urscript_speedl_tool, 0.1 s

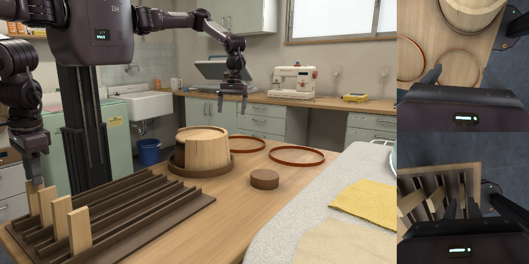R -409 270 625, -8 99 7, -75 -11 65, 30. L 137 229 1195, -12 98 -17, -84 0 54, 100. Base. Camera 401, -1 26 97, 100 3 0

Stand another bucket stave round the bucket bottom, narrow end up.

speedl(in_tool([-0.002, 0.001, 0.005, 0.00, 0.00, 0.00]), a=5) # right
rq_move(185) # right
speedl(in_tool([0.000, 0.000, 0.000, 0.00, 0.00, 0.00]), a=5) # left
rq_move(22) # left
set_base([0.000, 0.000, 0.00])
